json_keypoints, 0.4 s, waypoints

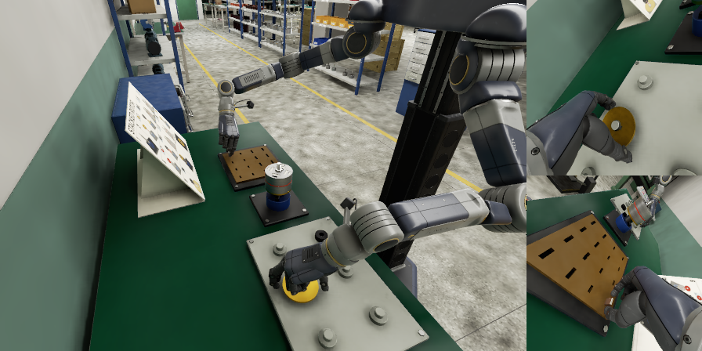R 549 -307 29, 24 0 -97, -1 100 0, 11, tips 15 28 124, 15 65 125, 7 43 74, -10 40 66, -22 40 59. L 548 309 21, -1 0 -100, -88 48 1, 92, tips 15 6 125, 24 -100 126, 6 -100 125, -10 -40 66, -21 -39 60. Base. Camera 745 612 564, -28 -77 -58, -94 35 -1
{"right": {"points": [520.9, -307.6, 146.1, 549.3, -322.9, 29.5, 549.0, -291.7, 29.5], "thumb": [15.4, 27.7, 124.0], "index": [15.1, 64.8, 125.5], "middle": [6.6, 43.1, 73.6], "ring": [-9.9, 40.2, 65.9], "little": [-21.7, 39.5, 59.2]}, "left": {"points": [548.4, 309.3, 141.2, 498.5, 336.1, 21.6, 596.5, 282.9, 20.8], "thumb": [14.8, 6.5, 124.6], "index": [23.7, -99.6, 125.6], "middle": [5.9, -100.4, 125.4], "ring": [-9.5, -39.8, 65.9], "little": [-20.9, -39.3, 59.5]}, "base": [0.0, 0.0, 0.000]}

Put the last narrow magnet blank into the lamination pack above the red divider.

{"right": {"points": [520.5, -307.8, 140.5, 549.6, -319.8, 24.1, 549.6, -296.5, 24.0], "thumb": [14.9, 32.1, 124.0], "index": [16.1, 58.8, 125.5], "middle": [6.5, 43.2, 73.9], "ring": [-9.9, 40.2, 65.6], "little": [-21.0, 39.7, 58.7]}, "left": {"points": [548.3, 309.6, 141.4, 498.5, 336.1, 21.8, 596.6, 283.1, 21.1], "thumb": [14.9, 6.4, 124.7], "index": [23.6, -99.4, 125.7], "middle": [5.8, -100.6, 125.3], "ring": [-9.5, -39.8, 65.8], "little": [-21.5, -39.3, 59.2]}, "base": [0.1, 0.0, 0.000]}
